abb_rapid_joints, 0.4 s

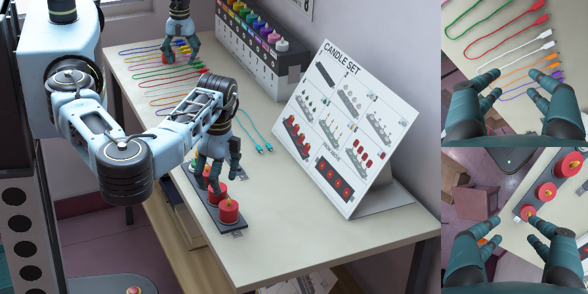R joints 89 75 -88 132 90 -90 6, 360 -249 148, 1 1 -100, 62 78 1, 43, tips 19 -30 131, 19 30 131, -19 30 132, -19 -30 131. L joints 79 101 -86 123 -91 84 9, 338 421 116, 0 -1 -100, 97 -23 0, 44, tips 19 30 131, 19 -30 131, -19 -30 131, -19 30 131. Torso joints 676. Base. Camera 207 -1400 1015, 11 82 -56, 99 -14 0
T_ROB_R: MoveAbsJ [89.4,74.6,-88.3,132.3,90.5,-90.3,6.1], vmax, fine, tool0;
T_ROB_R: g_MoveTo 43.4;
T_ROB_R: Set_thumb [18.5,-29.7,131.0];
T_ROB_R: Set_index [18.6,29.8,131.5];
T_ROB_R: Set_middle [-18.6,30.4,131.6];
T_ROB_R: Set_ring [-18.6,-30.3,131.4];
T_ROB_L: MoveAbsJ [79.3,101.1,-85.6,123.0,-91.1,83.6,8.8], vmax, fine, tool0;
T_ROB_L: g_MoveTo 43.6;
T_ROB_L: Set_thumb [18.6,29.8,131.1];
T_ROB_L: Set_index [18.6,-30.0,131.1];
T_ROB_L: Set_middle [-18.6,-29.7,130.9];
T_ROB_L: Set_ring [-18.6,29.9,131.4];
Set_torso [675.9];
Set_base [0.0,0.0,0.0];

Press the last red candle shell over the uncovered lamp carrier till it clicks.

T_ROB_R: MoveAbsJ [91.2,87.4,-87.8,131.4,92.3,-92.4,-7.4], vmax, fine, tool0;
T_ROB_R: g_MoveTo 43.8;
T_ROB_R: Set_middle [-18.6,30.3,131.7];
T_ROB_R: Set_ring [-18.6,-30.7,131.3];
T_ROB_L: MoveAbsJ [79.9,105.5,-90.6,105.3,-90.1,79.3,-13.4], vmax, fine, tool0;
T_ROB_L: g_MoveTo 43.3;
T_ROB_L: Set_thumb [18.6,29.3,131.2];
T_ROB_L: Set_index [18.6,-29.6,131.3];
T_ROB_L: Set_middle [-18.6,-29.6,131.1];
T_ROB_L: Set_ring [-18.6,30.0,131.3];
Set_torso [678.1];
